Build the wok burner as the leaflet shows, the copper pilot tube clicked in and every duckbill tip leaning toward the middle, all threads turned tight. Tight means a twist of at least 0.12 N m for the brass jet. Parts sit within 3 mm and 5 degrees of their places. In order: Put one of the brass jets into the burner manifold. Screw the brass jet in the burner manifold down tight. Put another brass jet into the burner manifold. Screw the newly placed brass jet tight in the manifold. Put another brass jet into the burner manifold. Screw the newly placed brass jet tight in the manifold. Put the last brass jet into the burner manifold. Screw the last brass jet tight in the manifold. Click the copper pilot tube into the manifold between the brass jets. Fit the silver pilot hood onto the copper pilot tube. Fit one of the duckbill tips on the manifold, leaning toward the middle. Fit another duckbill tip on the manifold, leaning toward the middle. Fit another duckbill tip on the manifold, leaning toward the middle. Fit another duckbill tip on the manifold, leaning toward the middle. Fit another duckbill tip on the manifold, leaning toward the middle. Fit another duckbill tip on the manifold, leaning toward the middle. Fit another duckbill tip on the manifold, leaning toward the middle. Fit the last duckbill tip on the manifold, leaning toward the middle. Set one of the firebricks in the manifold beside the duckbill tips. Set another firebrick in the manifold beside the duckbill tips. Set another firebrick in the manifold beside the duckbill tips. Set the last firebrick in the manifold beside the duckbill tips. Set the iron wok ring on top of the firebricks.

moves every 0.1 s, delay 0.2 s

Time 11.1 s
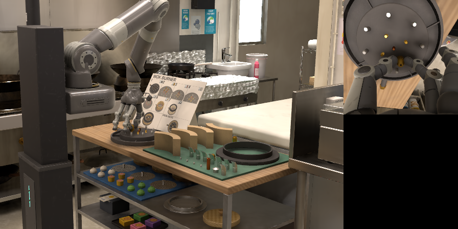C512 R456640841497600496444495418013t500481675i530594676m500517678r470594676e483502778

hold
hold
hold
R500500500500512500500t500512495m500479491
R500500500500526500500t500511496m500481492e495494501
R500500499500539500500t500510497m500482493e478481508
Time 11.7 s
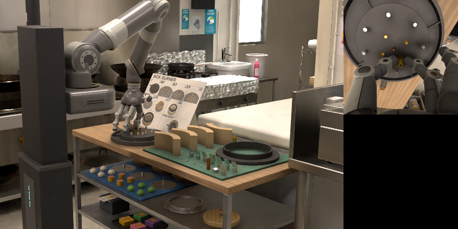C512 R456641841497600496444495418013t500481675i530594676m500517677r470594676e484503779

R501500500500549500500t500509497m500483494e464473514
R501500501500553499500m500484494
R502499501501554499500t500508497m500484494
R504500501501554500500m500484494
R504500502500554500500m500484494
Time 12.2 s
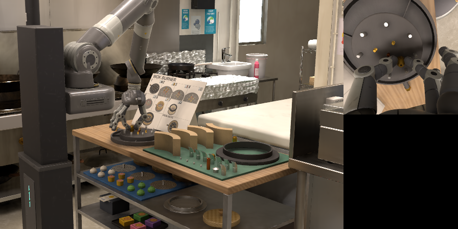C512 R455641841495600498402495480013t500481675i530594676m500517678r470594676e472494783

R504500502500555499500t500506498
R505500502500555499500
R506500501500555499500
R507500501500556499500
R507500500500557499500t500505498
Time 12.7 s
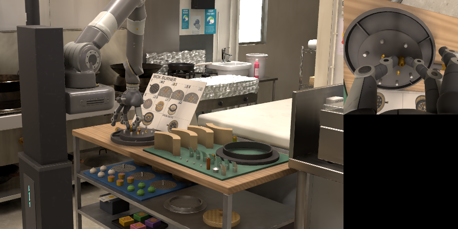C512 R454641841496600504432494573014t500482675i530594676m500519678r470594676e461488786

R508500499500558499500
R509500498499558499500
R507500497499557499500
R503500498499557499500
R499500500500556499500t500508497e466502512
